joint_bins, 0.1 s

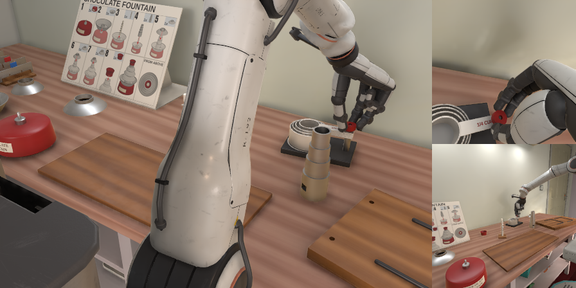R joints -5 19 97 -46 45 47, 720 0 95, -1 1 -100, 86 -52 -1, 21, tips 21 45 177, 34 87 178, 9 87 178, -15 61 80, -31 60 72. Torso joints 388. Base. Camera -211 -209 553, 73 46 -50, 53 -85 0

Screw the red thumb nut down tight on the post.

123 136 117 116 156 149 12 128 128 128 128 128 128 128 128 128 128 128 128 128 128 128 128 128 128 128
